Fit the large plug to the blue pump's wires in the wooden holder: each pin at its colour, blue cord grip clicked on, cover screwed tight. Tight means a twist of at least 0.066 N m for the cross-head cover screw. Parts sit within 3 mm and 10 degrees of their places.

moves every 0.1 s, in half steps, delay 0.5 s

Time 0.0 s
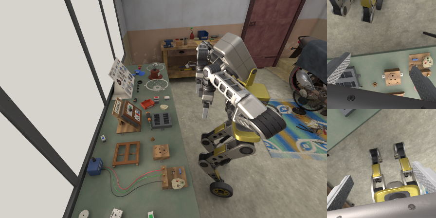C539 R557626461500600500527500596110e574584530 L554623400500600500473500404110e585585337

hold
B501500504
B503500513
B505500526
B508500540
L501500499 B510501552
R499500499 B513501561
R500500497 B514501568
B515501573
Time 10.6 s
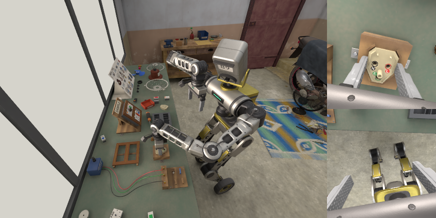C539 R544626417500600500465500594110e517584483 L491690386500600501491499600051e554646352

hold
hold
L500486500
L500462500
L501450487
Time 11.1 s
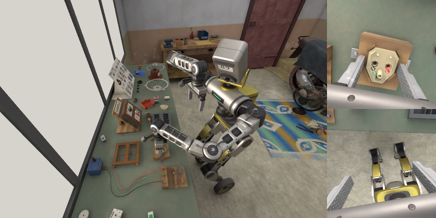C539 R544626417500600500465500594110e517584483 L491690386500600500491500600061e554646352

L505458466e509470476
L509476437e521474460
L513492416e532484451
L515504405500500500465
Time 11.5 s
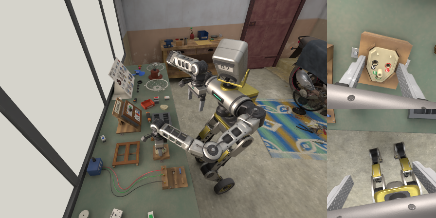C539 R544626417500600500465500594110e517584483 L491688386500600500491500600059e554646352

L515506402
L513508419500500500463
L507510446
L503510473
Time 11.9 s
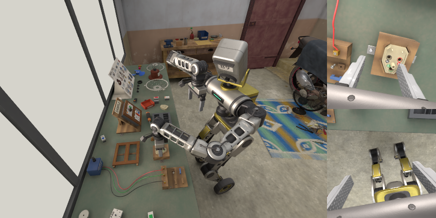C539 R544626417500600500465500594110e517584483 L493681377500600500491500600059e555640347

L501506490
hold
hold
hold
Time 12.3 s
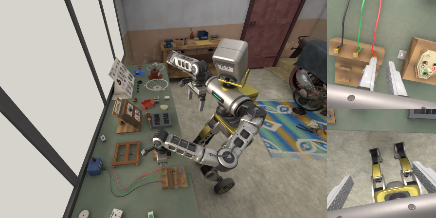C539 R544626417500600500465500594110e517584483 L496682358500600501491499600019e564639337

hold
L500510500499502499500
L500522500
L501526499500502500500
L501522499
hold
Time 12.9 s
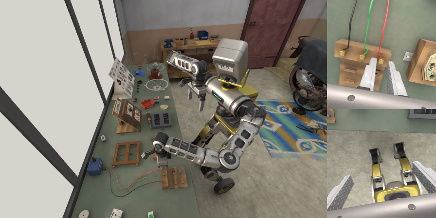C539 R544626417500600500465500594110e517584483 L496683356500600500491500600019e565640336

hold
L500500500
L500500500500500500481
hold
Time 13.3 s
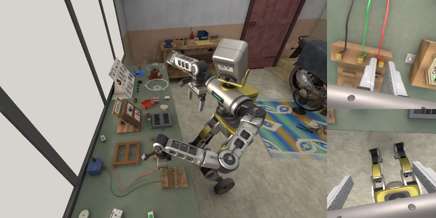C539 R544626417500600500465500594110e517584483 L496687356500600500492500600019e565641336

hold
hold
hold
hold
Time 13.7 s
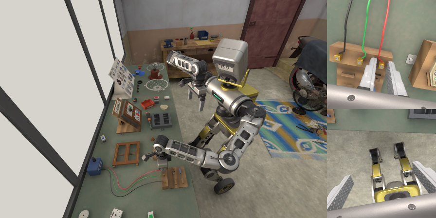C539 R544626417500600500465500594110e517584483 L496688356500600500492500600017e565642336

L500484500
L500466503
L499450510500502500500
L495446523500508500500
L490462554500520500500
L486482583500530500500
L483496600499536499500
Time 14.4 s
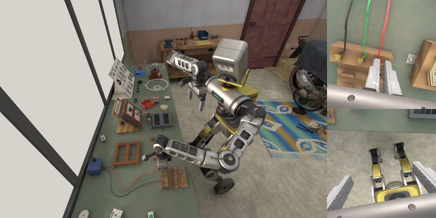C539 R544626417500600500465500594110e517584483 L496687356500600500492500600008e565641336

L483500602500538500500
L485504595500528500500
L487506581
L492510550501478501500
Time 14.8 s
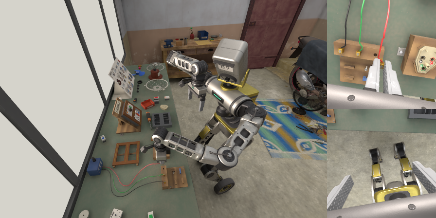C539 R544626417500600500465500594110e517584483 L495677361500600500499500600008e562637338

L496514519501448501500
L499514501501448499500
L500510500500466500500
L500504500500484500500
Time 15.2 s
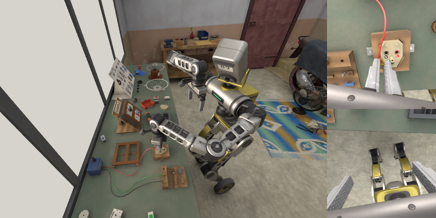C539 R544626417500600500465500594110e517584483 L491677382500600499524501597008e553636349

L501500499
hold
hold
L500500500
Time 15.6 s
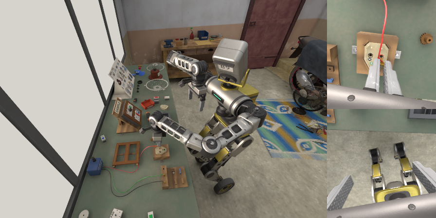C539 R544626417500600500465500594110e517584483 L490679389500600500502500600008e551638353

L500504500499502504500
L500508500496502507500
L500512500497502506500
L500512500
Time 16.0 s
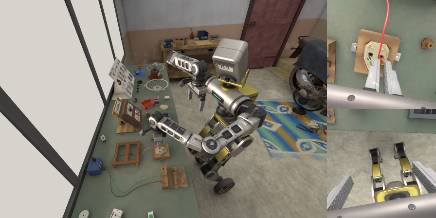C539 R544626417500600500465500594110e517584483 L490680389500600500491500600008e551638353

L500512500
L500512500
L500512500
L500512500
